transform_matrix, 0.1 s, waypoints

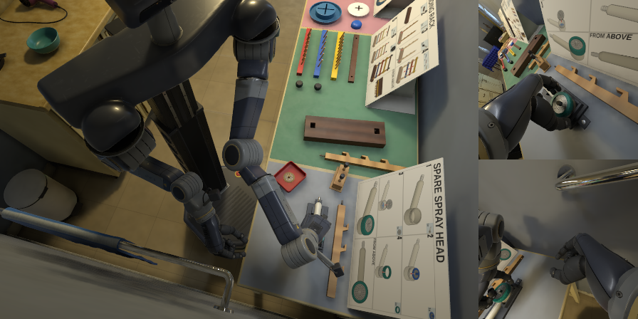R 386 -162 159, 62 45 -64, 58 -81 -1, 10, tips 15 29 124, 15 65 126, 7 43 74, -10 40 66, -22 39 59. L 509 36 57, 0 0 -100, 14 -99 0, 64, tips 15 -7 124, 24 -86 126, 6 -86 125, -10 -40 66, -22 -39 60. Base. Camera 531 -224 1009, -37 26 -89, 69 72 -8
right matrix: 0.526 0.580 0.622 0.386 0.370 -0.815 0.447 -0.162 0.766 -0.006 -0.643 0.159; gripper: 0.010; thumb: 0.015 0.029 0.124; index: 0.015 0.065 0.126; middle: 0.007 0.043 0.074; ring: -0.010 0.040 0.066; little: -0.022 0.039 0.059
left matrix: 0.990 0.139 0.003 0.509 0.139 -0.990 0.004 0.036 0.003 -0.004 -1.000 0.057; gripper: 0.064; thumb: 0.015 -0.007 0.124; index: 0.024 -0.086 0.126; middle: 0.006 -0.086 0.125; ring: -0.010 -0.040 0.066; little: -0.022 -0.039 0.060
base: 0.000 0.000 0.000

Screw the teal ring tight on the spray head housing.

right matrix: 0.526 0.580 0.622 0.385 0.370 -0.814 0.447 -0.162 0.766 -0.005 -0.643 0.160; index: 0.015 0.064 0.125; middle: 0.006 0.043 0.074; little: -0.021 0.039 0.059
left matrix: 0.994 0.108 0.001 0.507 0.108 -0.994 0.000 0.036 0.001 0.001 -1.000 0.056; gripper: 0.053; thumb: 0.015 -0.014 0.124; index: 0.023 -0.080 0.126; middle: 0.006 -0.080 0.125; ring: -0.010 -0.040 0.065; little: -0.021 -0.039 0.060
base: 0.001 0.000 0.000
